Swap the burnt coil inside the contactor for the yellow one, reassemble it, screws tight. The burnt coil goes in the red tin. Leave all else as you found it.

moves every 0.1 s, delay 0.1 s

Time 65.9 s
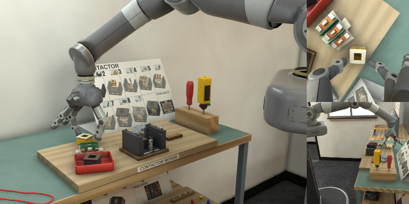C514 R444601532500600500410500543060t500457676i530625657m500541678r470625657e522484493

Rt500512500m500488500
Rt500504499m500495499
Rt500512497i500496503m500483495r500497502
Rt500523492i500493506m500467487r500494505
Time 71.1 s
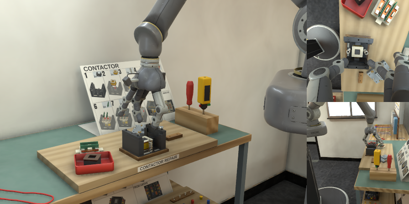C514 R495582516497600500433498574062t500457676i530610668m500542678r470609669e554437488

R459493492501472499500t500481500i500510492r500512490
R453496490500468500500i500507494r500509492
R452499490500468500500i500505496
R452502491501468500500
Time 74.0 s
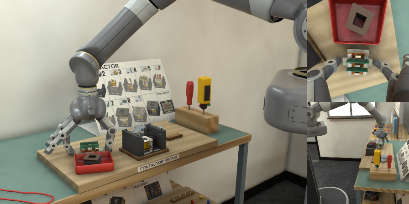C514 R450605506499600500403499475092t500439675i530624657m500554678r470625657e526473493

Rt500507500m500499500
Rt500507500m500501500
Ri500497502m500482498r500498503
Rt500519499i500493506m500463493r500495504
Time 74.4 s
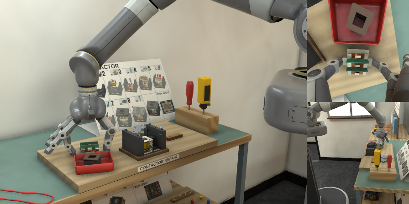C514 R450605506499600500403499475085t500444675i530624657m500552678r470625657e526473493

Rt500530496i500492506m500448485r500493506
Rt500531496i500492506m500452486r500492506
R501499500t500536494i500492506m500449484r500492506
R501495500i500492505r500492506
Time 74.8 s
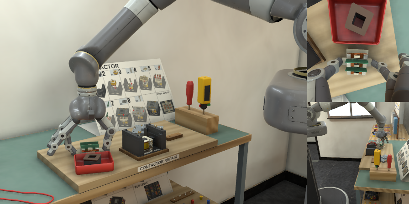C514 R449605506499600500403499475081t500444676i530615664m500548678r470617663e525473493

R500489500i500492505r500492505
R500481500i500492505r500492505
R501475500500501500500t500535494i500492505r500492505
R502471501500502500500i500492505r500492505
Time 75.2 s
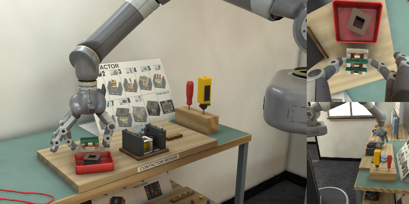C514 R449599506498600500403498475081t500444676i530606670m500548678r470607669e527470492

R507470501500505500500i500491504r500492504
R513470502500510499500i500493503r500491504
R518474503500514499500
R522481504500516500500
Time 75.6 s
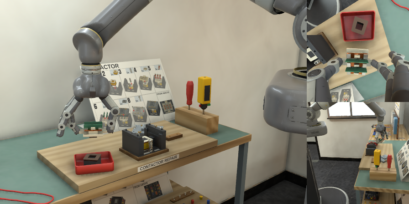C514 R454586507498600500401499486081t500444676i530596675m500548678r470597675e532459491

R526487505499519500500
R530492506499522499500e518481500
R535496506500525499500e518482499
R538498507500528500500
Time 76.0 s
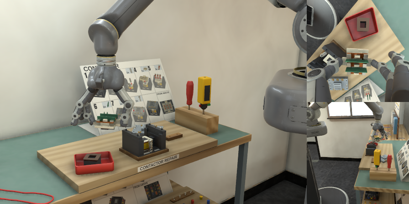C514 R466581509499600500402499518081t500444676i530595676m500548678r470595675e539449490

R540499507500530500500
R540500507499530499500
R538502507499528499500
R534504506500525500500
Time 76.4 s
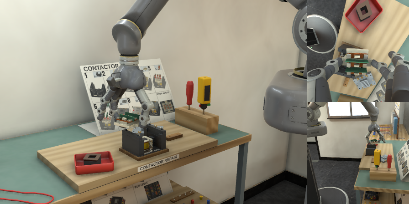C514 R484581512499600501420499560081t500444676i530595676m500548678r470595675e547441487

R525507504500518500500
R514512502500510499500
R505512501
R501506500
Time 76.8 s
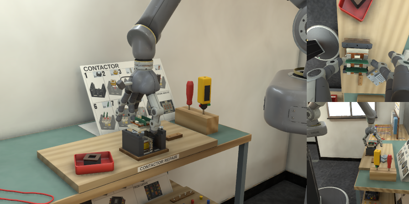C514 R493586514499600501437499577081t500444676i530595676m500548678r470595676e549439487

R501500500500500500500
hold
hold
R500501499
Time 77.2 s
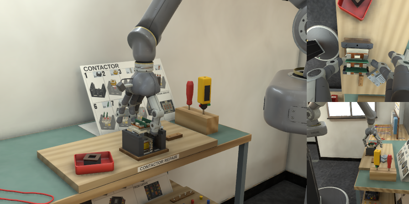C514 R493586514499600501437499578081t500444676i530595676m500548678r470595676e549439487

R501502499499500500500
R501504499
R501506500
R500508500
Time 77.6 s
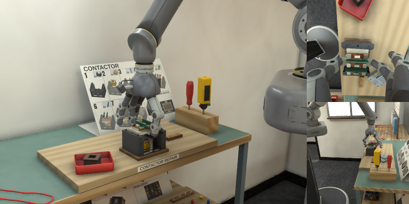C514 R494588514499600500437499578081t500444676i530595676m500548678r470595676e549440488

R500509500
R500508500
R500506500
R500503500
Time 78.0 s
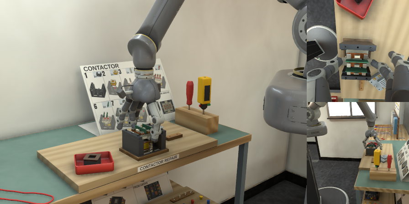C514 R493592514499600500437500577081t500444676i530595676m500548678r470595676e547443489

hold
hold
R500500500t500527496m500460490
R500499500t500509500m500486499
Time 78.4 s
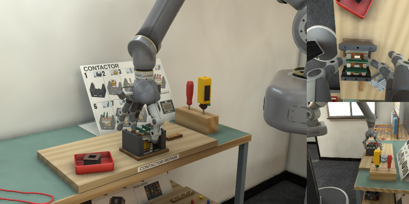C514 R493593514499600500437499578081t500444676i530595676m500548678r470595676e546443489

R500489500t500499500m500501500
R500478501t500498500m500502500
R501475505500503500500t500497500m500503500
R502478511500506500500t500496501m500503500
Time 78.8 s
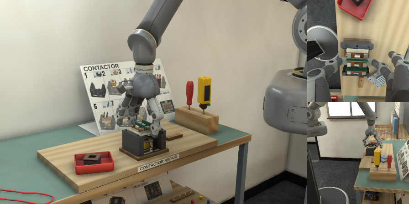C514 R493587514499600501437499578085t500442676i530595676m500550678r470595676e548440488

R502485526500513500500t500489501i500514493m500515500r500513493e509498506
R502490541499521500500t500490500i500517491r500520489
R503493550499525500500i500520488
R503495552500526500500t500498499i500516489r500516489
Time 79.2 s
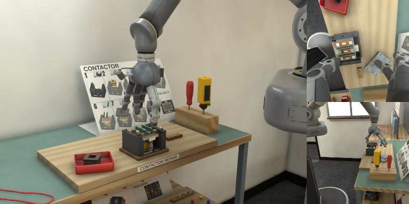C514 R494580528499600500459499591107t500433677i530609669m500563678r470609668e552439489

R502498547500524500500i500512491r500511492
R503502542500522500500t500501500i500507494r500509493
R503508536501518500500i500503497
R502514529501515500500i500503497
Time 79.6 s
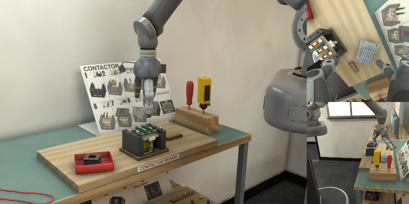C514 R496580548499600500494500600110t500432676i530622660m500565678r470624658e551446496

R501521521501511500500r500501498
R501526515501507500500r500502498
R500527509501504500500i500505496r500503497
R500523504501502500500r500503497
